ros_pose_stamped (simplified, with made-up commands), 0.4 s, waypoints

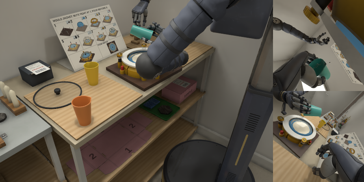R 600 -268 973, 0 0 -100, 14 99 0, 40, tips 14 19 124, 24 74 125, 6 75 125, -10 40 66, -21 39 60. L 452 -39 1008, 94 25 22, -20 95 -25, 46, tips 16 -16 124, 21 -77 125, 4 -76 125, -12 -74 121, -28 -104 102. Base. Camera -28 913 1396, 41 -72 -56, -87 -49 -1
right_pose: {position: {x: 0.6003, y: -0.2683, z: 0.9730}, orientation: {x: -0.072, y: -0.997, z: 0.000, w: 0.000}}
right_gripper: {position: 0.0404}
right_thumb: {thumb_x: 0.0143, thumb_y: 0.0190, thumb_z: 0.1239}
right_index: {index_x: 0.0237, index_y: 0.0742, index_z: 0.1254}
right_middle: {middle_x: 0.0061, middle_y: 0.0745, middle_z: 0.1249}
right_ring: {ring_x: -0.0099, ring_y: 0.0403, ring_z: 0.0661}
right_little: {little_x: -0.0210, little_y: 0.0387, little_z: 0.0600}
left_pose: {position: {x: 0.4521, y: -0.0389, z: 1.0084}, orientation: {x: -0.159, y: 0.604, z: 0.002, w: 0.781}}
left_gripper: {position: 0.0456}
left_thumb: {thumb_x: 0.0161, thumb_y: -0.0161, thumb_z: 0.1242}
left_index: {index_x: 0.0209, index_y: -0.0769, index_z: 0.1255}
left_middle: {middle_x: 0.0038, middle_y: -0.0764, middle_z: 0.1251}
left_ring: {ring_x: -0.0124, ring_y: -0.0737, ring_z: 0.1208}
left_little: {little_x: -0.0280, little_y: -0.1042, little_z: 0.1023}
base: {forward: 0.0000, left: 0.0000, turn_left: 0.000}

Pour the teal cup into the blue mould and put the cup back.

right_pose: {position: {x: 0.6002, y: -0.2683, z: 0.9731}, orientation: {x: -0.072, y: -0.997, z: 0.000, w: 0.000}}
right_gripper: {position: 0.0410}
right_thumb: {thumb_x: 0.0140, thumb_y: 0.0188, thumb_z: 0.1239}
right_index: {index_x: 0.0236, index_y: 0.0741, index_z: 0.1254}
right_middle: {middle_x: 0.0060, middle_y: 0.0746, middle_z: 0.1248}
right_ring: {ring_x: -0.0099, ring_y: 0.0404, ring_z: 0.0661}
right_little: {little_x: -0.0208, little_y: 0.0386, little_z: 0.0601}
left_pose: {position: {x: 0.4521, y: -0.0387, z: 1.0087}, orientation: {x: -0.159, y: 0.603, z: 0.002, w: 0.781}}
left_gripper: {position: 0.0307}
left_thumb: {thumb_x: 0.0162, thumb_y: -0.0291, thumb_z: 0.1222}
left_index: {index_x: 0.0204, index_y: -0.0681, index_z: 0.1243}
left_middle: {middle_x: 0.0041, middle_y: -0.0731, middle_z: 0.1245}
left_ring: {ring_x: -0.0124, ring_y: -0.0735, ring_z: 0.1208}
left_little: {little_x: -0.0278, little_y: -0.1043, little_z: 0.1023}
